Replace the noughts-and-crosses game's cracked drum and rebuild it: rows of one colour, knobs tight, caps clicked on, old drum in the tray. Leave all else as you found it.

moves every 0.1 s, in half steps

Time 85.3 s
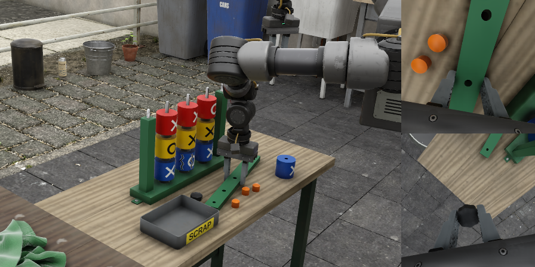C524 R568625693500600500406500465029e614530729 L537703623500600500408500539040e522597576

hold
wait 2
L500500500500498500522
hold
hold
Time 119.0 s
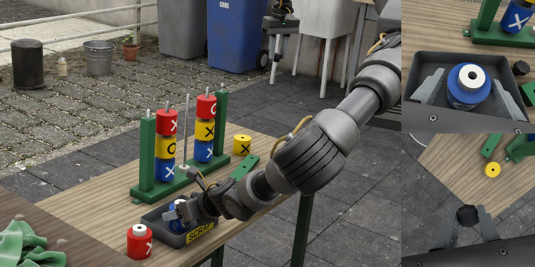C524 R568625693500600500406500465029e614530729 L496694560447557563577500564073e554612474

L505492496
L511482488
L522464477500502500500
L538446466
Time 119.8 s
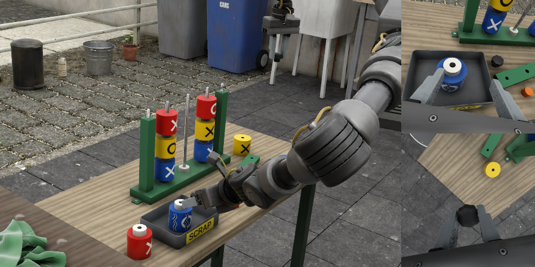C524 R569624693500600500406500465029e614530729 L510682558451557566580500559073e561603466

L585504590500522500500
L587506595500524500500e470538532
L589504595500524500500e467540537
L589500595500524500500
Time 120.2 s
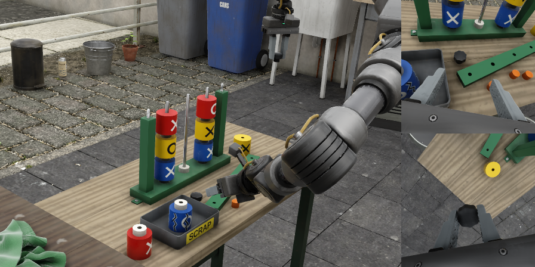C524 R568625693500600500406500465029e614530729 L526683576462557572588500547073e556610471

L587500595500524500500
L587500595500524500500
L586500593500524500500
L588500593502524499500e467558566
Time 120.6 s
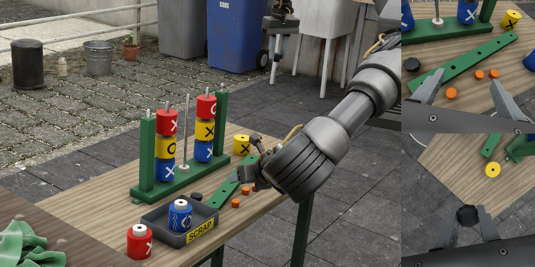C524 R568625693500600500406500465029e614530729 L542683594473557577595500533073e551621481

L588500593502524499500e468558574
L586500593500522500500e468558582
L586500591500522500500
L588502593500524500500
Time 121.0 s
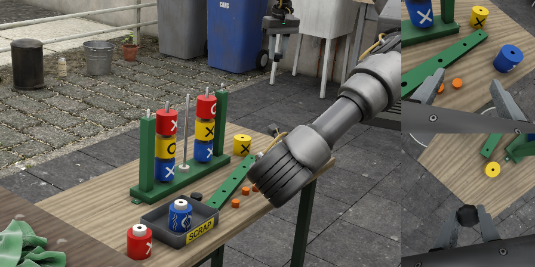C524 R568625693500600500406500465029e614530729 L559683612485557581598500518073e545632496

L586502591500522500500
L581504591500520500500
L569506580500516500500e485542598
L547508559e491528576
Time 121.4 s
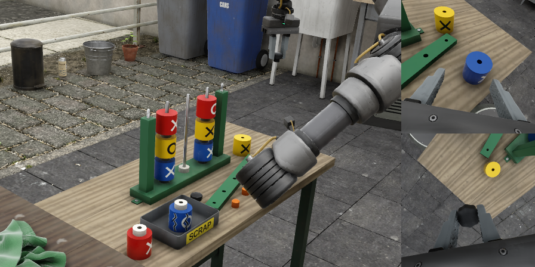C524 R568625693500600500406500465029e614530729 L574684629496557582600500505073e542643515

L527506534500504500500e497516545
Le501508518
hold
L500500500
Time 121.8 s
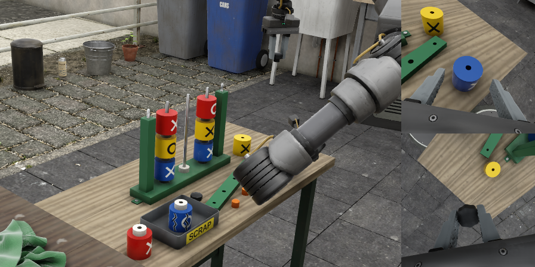C524 R568625693500600500406500465029e614530729 L577685634497557582600500503073e541645521

hold
hold
L500508508
L499518517
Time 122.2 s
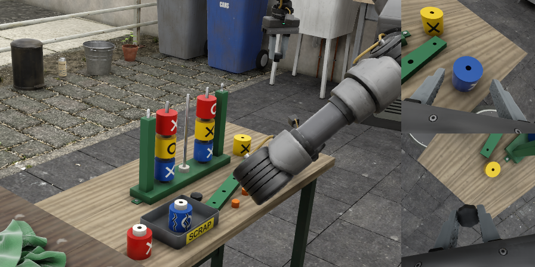C524 R568625693500600500406500465029e614530729 L577685634497557582600500503073e542645521

L499532532499500498500
L497544540
L499548544
L499544540
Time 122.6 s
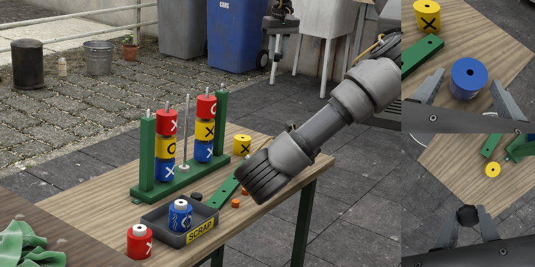C524 R568625693500600500406500465029e614530729 L577693641498557582600500503073e543649528

L500530527
L501518516500500500472
L500508506
L499504504
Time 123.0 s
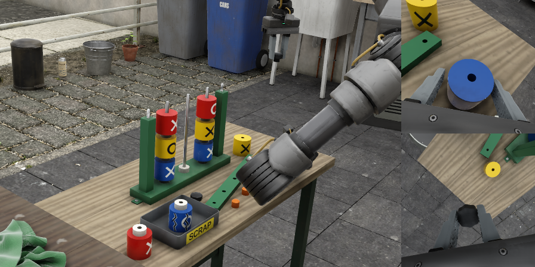C524 R568625693500600500406500465029e614530729 L577697645498557582600499503072e544651532

hold
hold
hold
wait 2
L500484500
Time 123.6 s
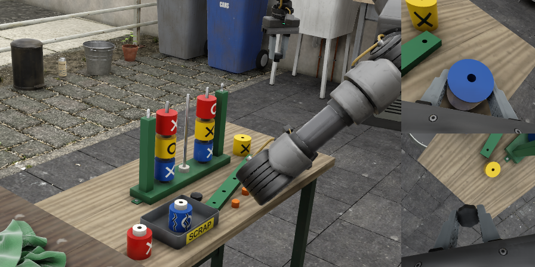C524 R568625693500600500406500465029e614530729 L577698645498557582600500503057e544651532

L498464499500498500500
L482432495500492500500
L463410488500486500500
L442398482500478500500
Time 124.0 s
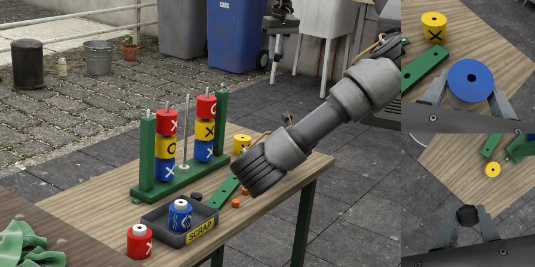C524 R568625693500600500406500465029e614530729 L572684644493557582600499509057e540647531

L429398479500472500500
L422402477500470500500e438414504
L417404474500468500500e427384515
L413408474500468500500e417342531
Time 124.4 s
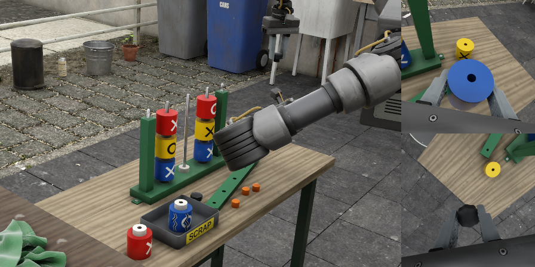C524 R568625693500600500406500465029e614530729 L558666639477557579596499529057e529631531

L413410474498468501500e418308554
L411412474498470501500e434286566
L409412473498468501500e456268578
L404416470498468501500e482262572
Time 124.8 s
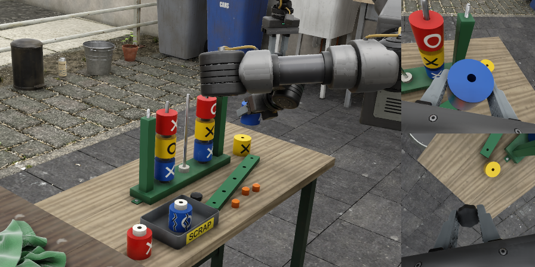C524 R568625693500600500406500465029e614530729 L541649634462557573588499547057e517595540

L402416471498466501500e511276559
L396420472498466501500e527310534
L395422475498466501500
L389430479498466501500
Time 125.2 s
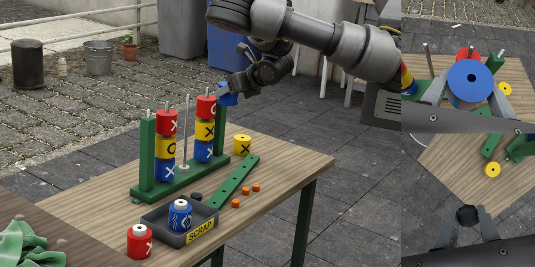C524 R568625693500600500406500465029e614530729 L522634629448557563577500564057e520560547

L387438485500468500500
L384456497500470500500e512464484
L388476504500474500500e503490491
L412496507500482500500e497510497
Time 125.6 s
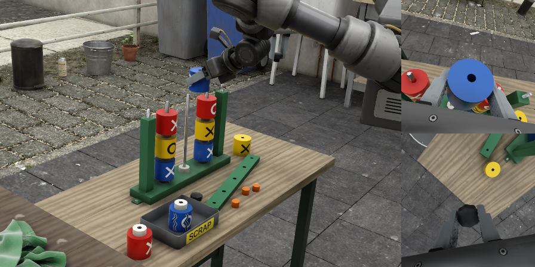C524 R568625693500600500406500465029e614530729 L501626628437557552563499577057e523551544

L443510506e492522494
L474512504
hold
hold
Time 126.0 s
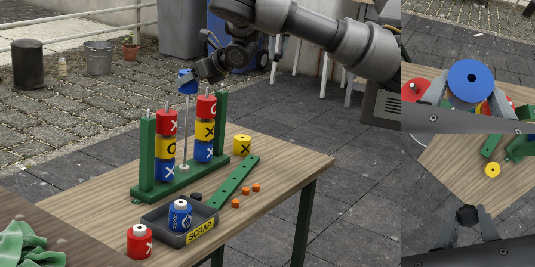C524 R568625693500600500406500465029e614530729 L496628629436557551562499579057e521554542

hold
hold
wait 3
L502500499
hold
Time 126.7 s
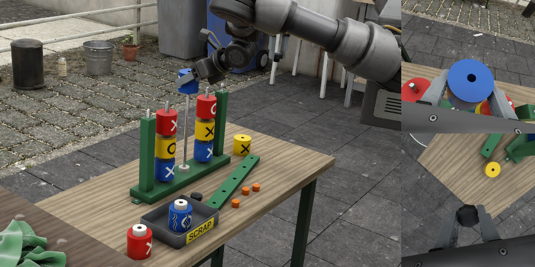C524 R568625693500600500406500465029e614530729 L496628629436557551562499579057e521554542

L502500499
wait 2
L502500499
L502504499
L502510499
L499514498
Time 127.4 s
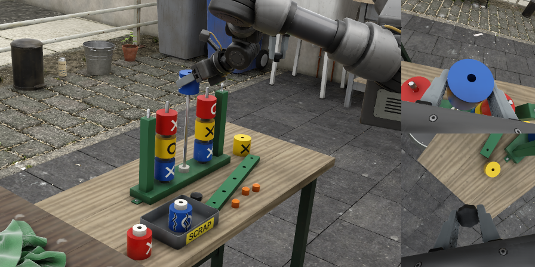C524 R568625693500600500406500465029e614530729 L496629629436557551562500579057e521555543

L499520498
L499526498
L500546500
L500566500
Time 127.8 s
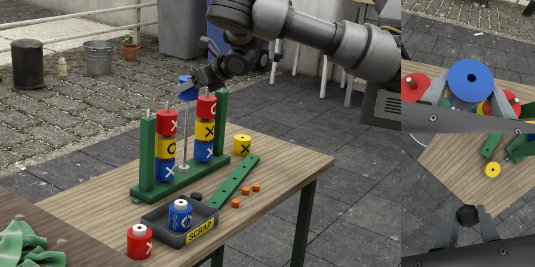C524 R568625693500600500406500465029e614530729 L496634629436557551562500578057e520559543

L500592500e483576505
L500604500e484586503
L502610499e487592500
L502612499e492608488
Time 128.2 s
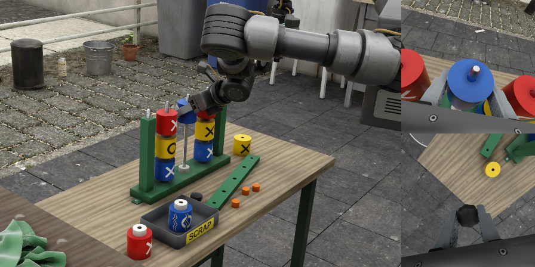C524 R568625693500600500406500465029e614530729 L496653629436558551562500579057e517575543

L502610499e499614484
L501612498e503614482
L499610498e510610491
L500606500e516608489
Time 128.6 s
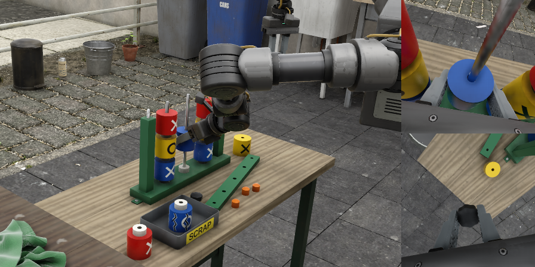C524 R568624693500600500406500465029e614530729 L496675629436558550562500579057e517596541

L502586501e515588495
L502560499e515566494
L501526502e508532498
L502510499
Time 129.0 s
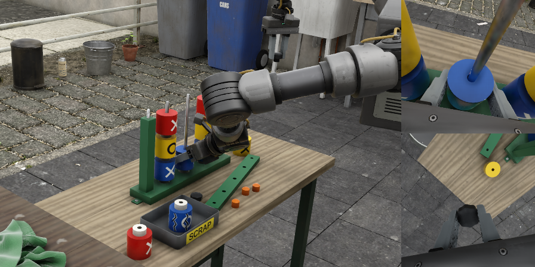C524 R568625693500600500406500465029e614530729 L496688629436557551562500579057e520610540

hold
hold
hold
L500500500500500500516
hold
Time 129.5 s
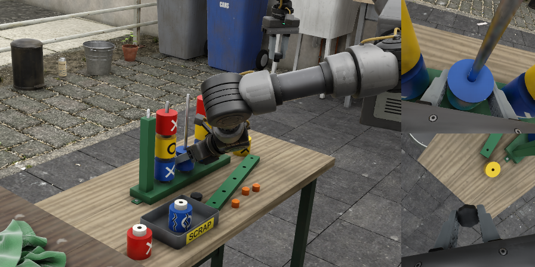C524 R568625693500600500406500465029e614530729 L496688629436557551562500579057e520610540

hold
hold
hold
L500500500
L507498496
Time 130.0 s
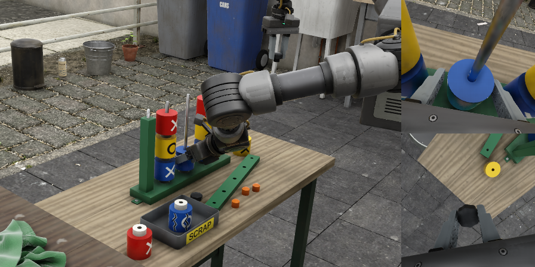C524 R568625693500600500406500465029e614530729 L496688629436557551562500579073e520610540

L519494486
L535486471e504506465
L550478452e510514441
L556474429500502500500e519524411
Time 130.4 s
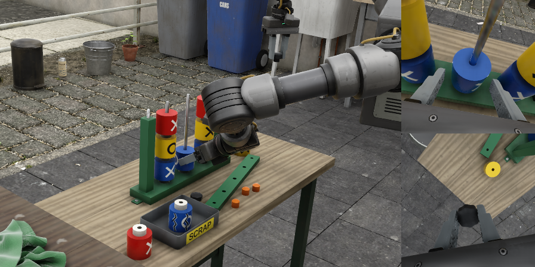C524 R568625693500600500406500465029e614530729 L504685622436558551562500578073e520611534

L547472407500506500500e531524378
L530474389500508500500e543518356
L513476383501510502500e551502349
L502476380501510502479
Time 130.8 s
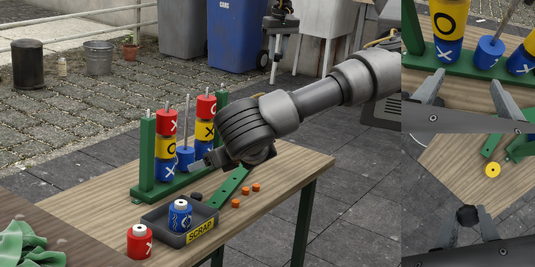C524 R568625693500600500406500465029e614530729 L509680602439558554566500575073e528614510

L496476380501512502500
L492478381500512500500
L490480382500510500500e578452377
L489482380500510500500
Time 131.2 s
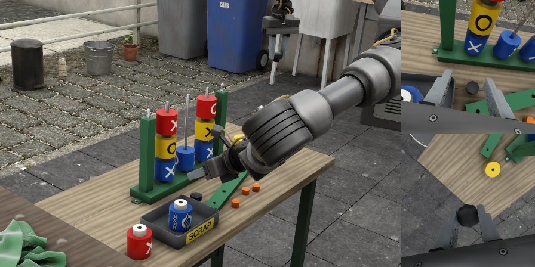C524 R568625693500600500406500465029e614530729 L508676579442557558571500570052e540605485

L488484381500510500500
L486484383500510500500
L485486388500510500500
L486490404500508500500
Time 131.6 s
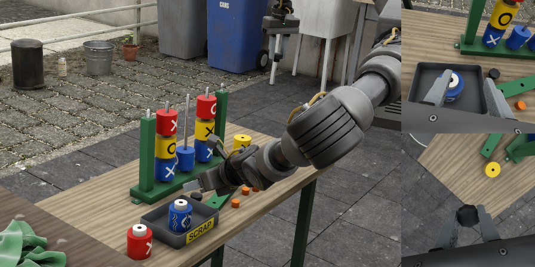C524 R568625693500600500406500465029e614530729 L506673557446557562576500565052e557596467

L486498433
L490502465
L494502487
hold
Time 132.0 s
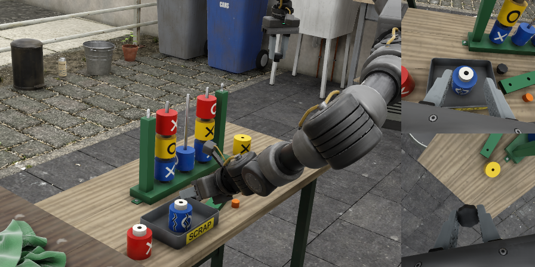C524 R568625693500600500406500465029e614530729 L504673551447557563576500564052e563594463

hold
hold
L495508506
L489518514
L479534527
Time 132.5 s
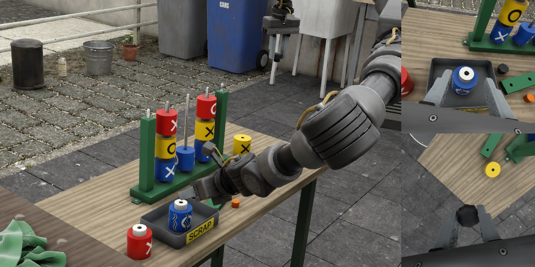C524 R568624693500600500406500465029e614530729 L503675551447557562576500565052e561594464

L473544535
L471548536e445528546
L476544530500500500500
L481530520
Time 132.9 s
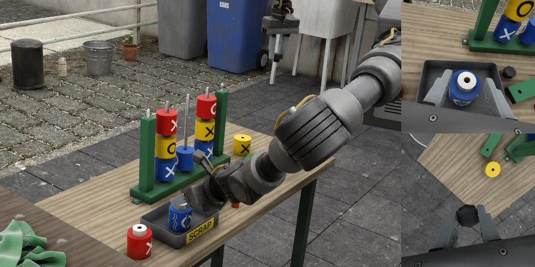C524 R568625693500600500406500465029e614530729 L498683558447557563577500564052e552599472

L491518511500500500467
L495508506
hold
hold
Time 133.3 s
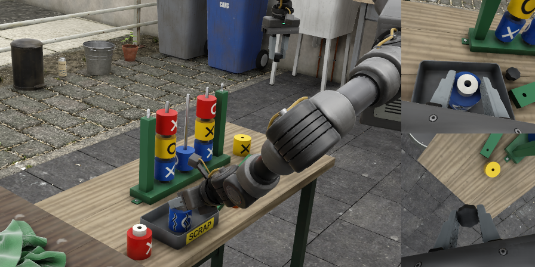C524 R568625693500600500406500465029e614530729 L497686559447557563577500564033e550601474

hold
hold
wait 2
L500486500
L501468504
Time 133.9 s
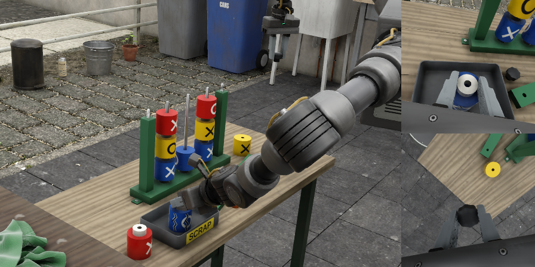C524 R568625693500600500406500465029e614530729 L497685559447557563577500564031e550601474

L500440521500498500500
L501420539500496500500
L499410561500494500500
L501412575500492500500
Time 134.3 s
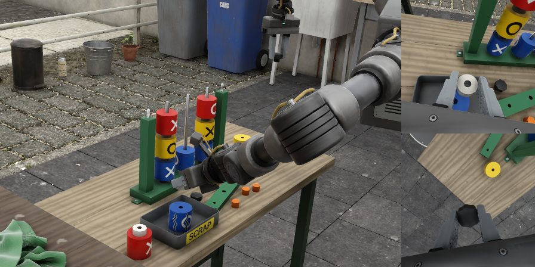C524 R568625693500600500406500465029e614530729 L497672566446557561575500566031e550596473

L501418587500492500500e453472539
L501422589500492500500
L502426591500492500500
L503428593500492500500
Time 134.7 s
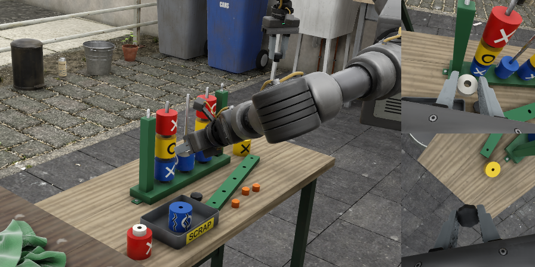C524 R568625693500600500406500465029e614530729 L497657582442557558571500570031e541591481

L503430595500492500500
L501430596500492500500
L502432598500490500500e433420626
L501434596499490498500e440404641
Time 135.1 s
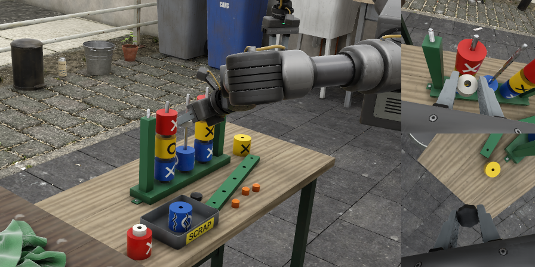C524 R568625693500600500406500465029e614530729 L497644600439557556568500574030e527581500

L502436598499490498500e453398652
L502440598500490500500e470404653
L504448597500492500500
L503464587500492500500
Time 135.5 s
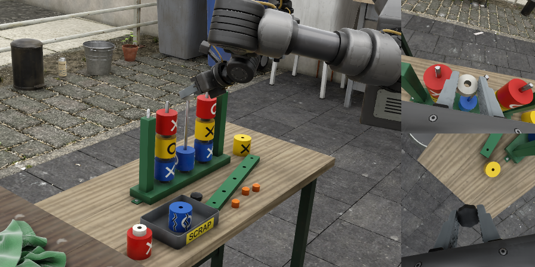C524 R568625693500600500406500465029e614530729 L497632619436557552563500577030e520563528

L502484564
L501504537
L500510515
hold
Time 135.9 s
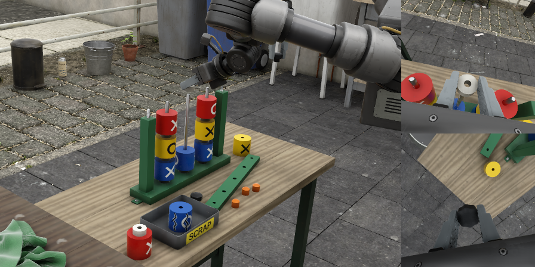C524 R568625693500600500406500465029e614530729 L497631628435557550561500579030e520560541

hold
hold
hold
L500502500
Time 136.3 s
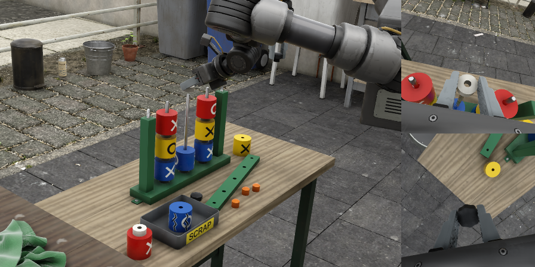C524 R568625693500600500406500465029e614530729 L497631628435557551562500579030e519561541

L500506500
L500512500
L500514500
L500518500
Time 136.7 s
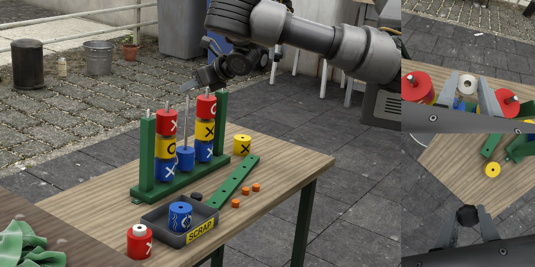C524 R568625693500600500406500465029e614530729 L497633628435557551562500579030e519562541

L500524500
L502542499
L502562499e490548503
L499584498
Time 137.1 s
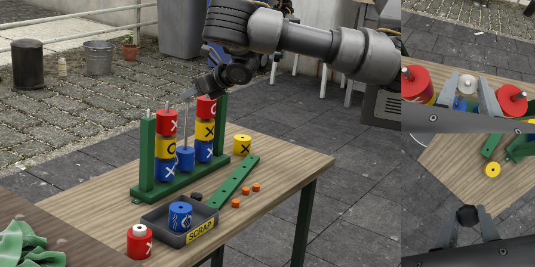C524 R568625693500600500406500465029e614530729 L497641628435557551561500579030e518569541

L500598500
L500606500
L501606498e498584494
L501606498
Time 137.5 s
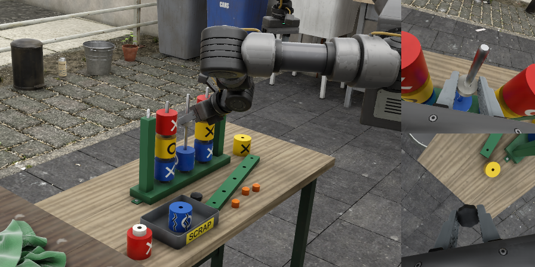C524 R568625693500600500406500465029e614530729 L497660628435557550561500579030e516585540

L502598499e505576503
L501578502e507574494
L500554500e507556494
L499528498
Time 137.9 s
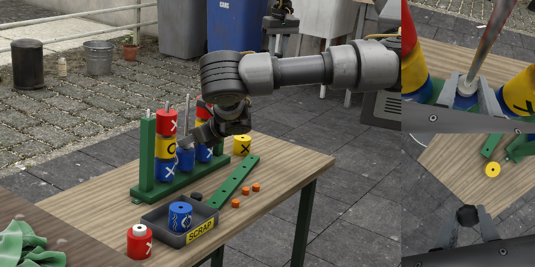C524 R568625693500600500406500465029e614530729 L497676628435557551561500579030e517598540

hold
hold
hold
hold
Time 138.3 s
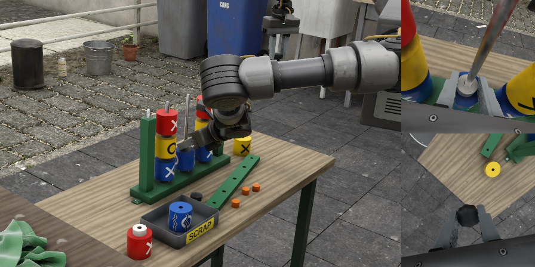C524 R568625693500600500406500465029e614530729 L497677628435557551562500579030e517599539

L500500500500500500522
hold
hold
hold
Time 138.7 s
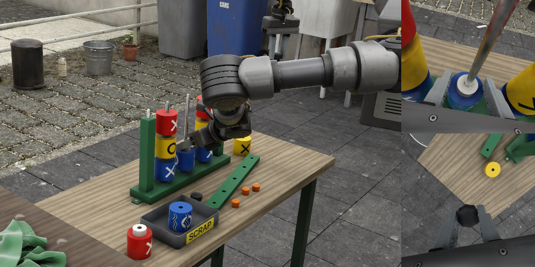C524 R568625693500600500406500465029e614530729 L497677628435557551562500579052e517599540

hold
hold
L507498496
L517494489
L532488476e502504472
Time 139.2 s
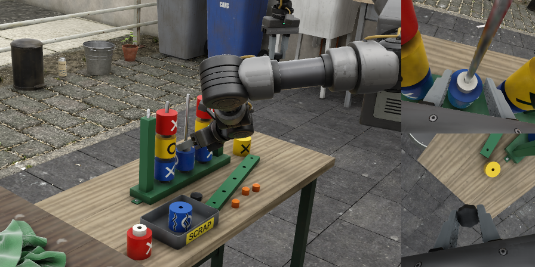C524 R568625693500600500406500465029e614530729 L499676627435557551562500579052e517599539

L549480462e507514452
L566482468500504500500
L577488492500510500500
L584498529500516500500e505534515
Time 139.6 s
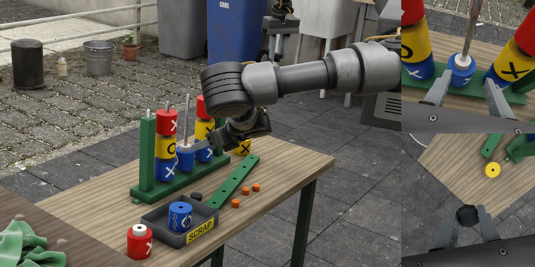C524 R568624693500600500406500465029e614530729 L512673623437557553565500576052e518601533

L587506562500520500500e506546540
L584514579500524500500e506544563
L579516589500526500500e506528582
L576520594500526500521
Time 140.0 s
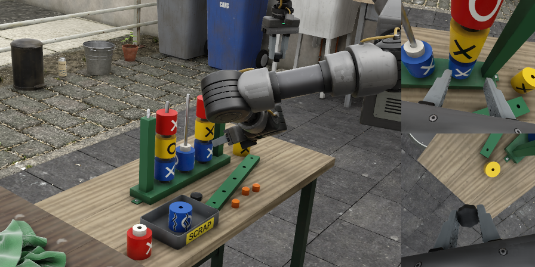C524 R568625693500600500406500465029e614530729 L527676638446557562576500565052e519609543

L572520595500526500500
L571522598500526500500
L570522596500526500500
L567522593500524500500
